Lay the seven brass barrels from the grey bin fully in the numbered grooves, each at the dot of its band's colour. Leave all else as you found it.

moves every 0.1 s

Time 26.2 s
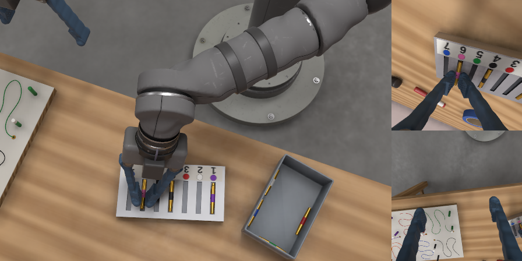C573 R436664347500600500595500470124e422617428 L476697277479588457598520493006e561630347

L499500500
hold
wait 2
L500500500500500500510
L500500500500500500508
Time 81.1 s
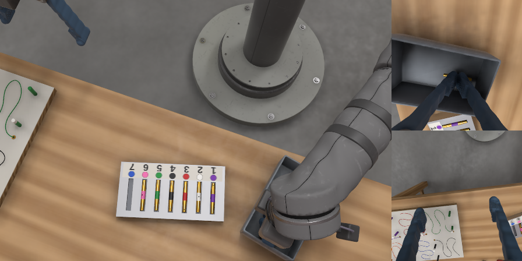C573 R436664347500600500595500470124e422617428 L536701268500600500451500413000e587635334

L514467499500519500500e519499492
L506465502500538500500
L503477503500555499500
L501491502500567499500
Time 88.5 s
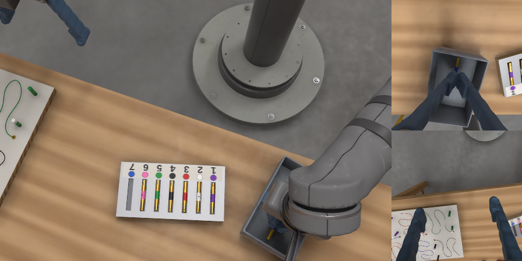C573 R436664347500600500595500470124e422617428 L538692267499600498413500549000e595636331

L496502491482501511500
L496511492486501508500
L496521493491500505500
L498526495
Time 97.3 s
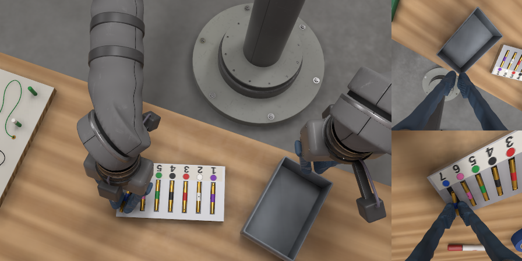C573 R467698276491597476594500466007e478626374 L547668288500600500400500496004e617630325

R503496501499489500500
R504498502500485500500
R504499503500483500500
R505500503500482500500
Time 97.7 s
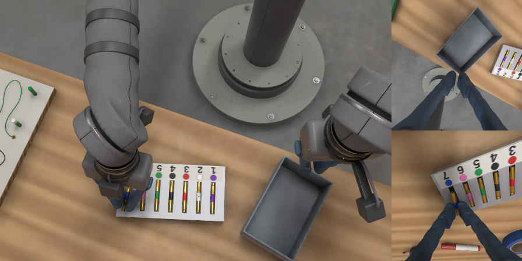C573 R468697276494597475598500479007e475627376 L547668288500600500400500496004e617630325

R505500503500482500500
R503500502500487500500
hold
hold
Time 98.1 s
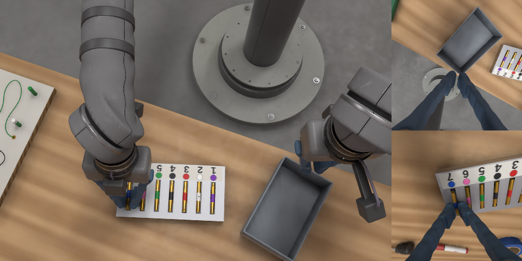C573 R470697277498597474600500495007e473629377 L547668288500600500400500496004e617630325

hold
hold
R500502501500501500500
R500503501
hold
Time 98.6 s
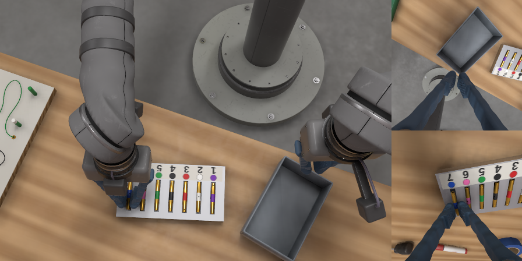C573 R470697277498597474600500495007e473629378 L547668288500600500400500496004e617630325

R500502500
R500501500
hold
hold
R500500500500501500507
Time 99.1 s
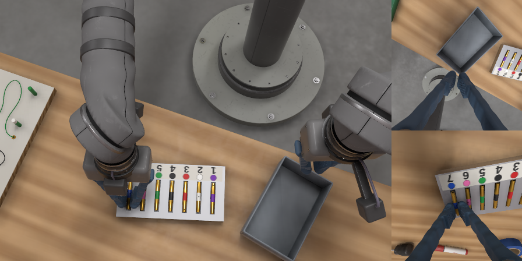C573 R470698277498597474600500494007e473629378 L547668288500600500400500496004e617630325

hold
hold
R500500500
hold
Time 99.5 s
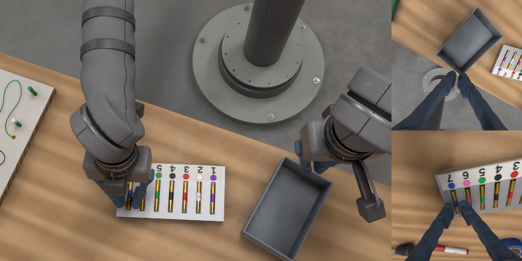C573 R470698277498597474600500493014e473629378 L547668288500600500400500496004e617630325

hold
R500490500
R500471500
R500463500
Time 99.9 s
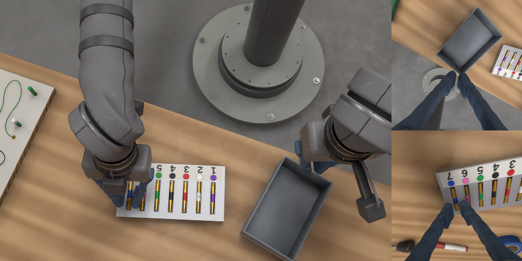C573 R470694277498597474600500493014e472629378 L547668288500600500400500496004e617630325

R499470500
hold
hold
hold
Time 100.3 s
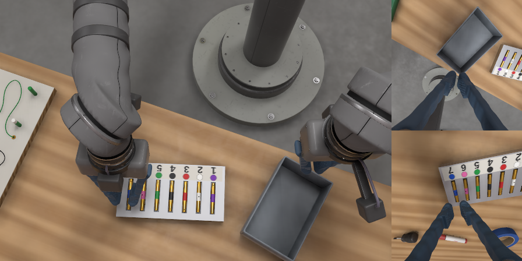C573 R469688277498597474600500493014e470626378 L547668288500600500400500496004e617630325

hold
hold
R495480511500499500540e479497510
R489463523500500500540
R480454539500500500540
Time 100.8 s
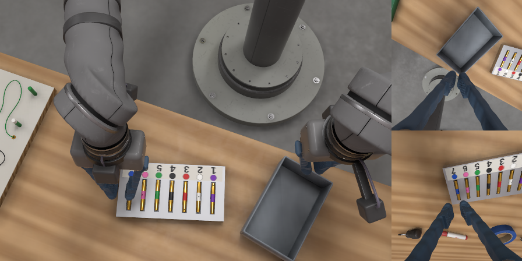C573 R468684279498596474600500494014e466626380 L547668288500600500400500496004e617630325

R475460551500500499540
R473472554501500499535
R475483551
R483491536
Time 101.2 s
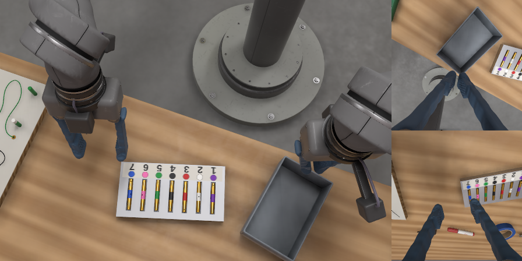C573 R460673296498596473600500493054e449628393 L547668288500600500400500496004e617630325

R491497521
hold
hold
hold
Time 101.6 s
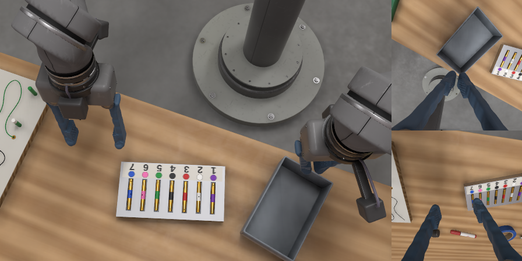C573 R459672300499597474600500493064e445628397 L547668288500600500400500496004e617630325

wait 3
L500500500500500500540
L500500500500500500540
L500500500500500500540
L500500500500500500540
L500500500500500500540
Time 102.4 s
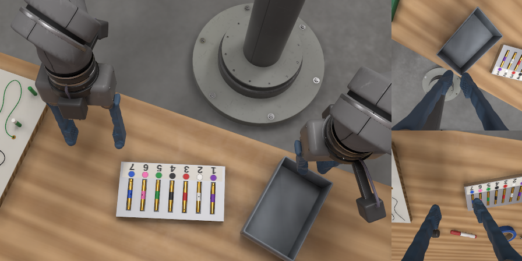C573 R459672300499597474600500493064e445628397 L547668288500600500400500496028e617630325

L500500500500500500540
L500500500500500500522
hold
hold
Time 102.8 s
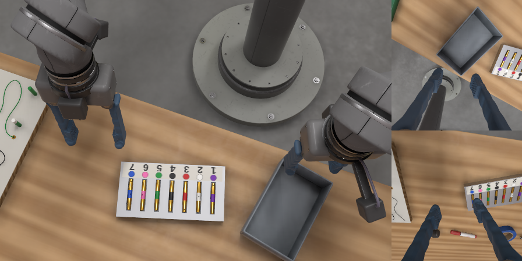C573 R459672300499597474600500493064e445628397 L547668288500600500400500496063e617630325

hold
hold
hold
hold
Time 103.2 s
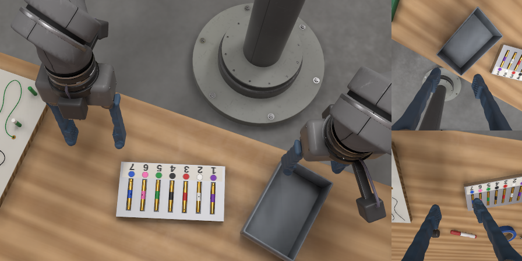C573 R459672300499597474600500493064e445628397 L547668288500600500400500496063e617630325

hold
hold
hold
hold
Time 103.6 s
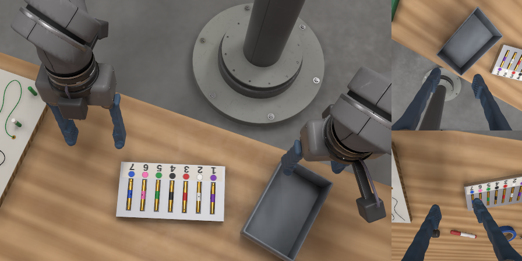C573 R459672300499597474600500493064e445628397 L547668288500600500400500496063e617630325

done
